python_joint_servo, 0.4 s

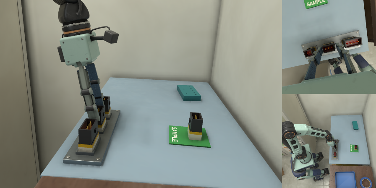R joints 1 3 6 137 -12 30 36, 387 9 69, 19 -8 -98, -36 -93 0, 56. Torso joints 236. Base. Camera 306 -566 301, 31 90 -32, 95 -31 4
arm.servo_j([0.009, 0.052, 0.113, 2.390, -0.206, 0.523, 0.636])
arm.gripper.move(0.056)
torso.move(0.236)
base.move(0.000, 0.000, 0.000)

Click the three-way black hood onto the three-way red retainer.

arm.servo_j([0.012, -0.011, 0.115, 2.356, -0.164, 0.618, 0.591])
